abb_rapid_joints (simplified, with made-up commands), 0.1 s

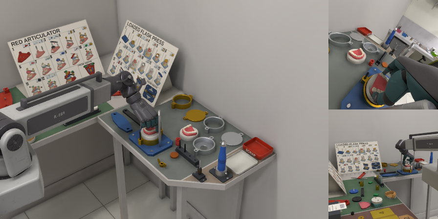R joints -16 82 78 -39 -80 107, 645 54 919, 17 2 -98, 16 -99 1, 29, tips 15 11 123, 16 77 123, 7 32 69, -8 29 64, -17 31 56. Torso joints 695. Base. Camera -122 -1188 2029, 45 68 -57, 83 -56 -1
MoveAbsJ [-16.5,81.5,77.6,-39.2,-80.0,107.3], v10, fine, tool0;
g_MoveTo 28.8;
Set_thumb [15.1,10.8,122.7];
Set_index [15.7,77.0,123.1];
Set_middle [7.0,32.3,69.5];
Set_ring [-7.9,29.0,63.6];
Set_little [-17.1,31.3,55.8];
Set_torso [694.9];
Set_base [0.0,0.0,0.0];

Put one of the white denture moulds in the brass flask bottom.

MoveAbsJ [-16.5,80.8,73.8,-39.6,-78.4,108.8], v200, fine, tool0;
g_MoveTo 13.6;
Set_thumb [16.4,32.8,118.4];
Set_index [18.1,52.1,119.0];
Set_middle [7.0,32.3,69.3];
Set_ring [-8.2,29.3,62.3];
Set_little [-16.6,31.3,56.6];
Set_base [0.2,0.0,0.0];
